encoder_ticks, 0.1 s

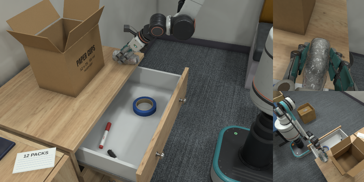R joints 74 56 156 -15 48 22, 199 -753 898, 0 -70 -72, -100 -1 0, 55. Torso joints 191. Camera 1092 -269 1538, -69 -32 -65, -39 92 -4
2887,2684,3828,1877,2590,2294,55,191

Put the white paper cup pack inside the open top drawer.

2887,2662,3815,1876,2591,2294,53,191
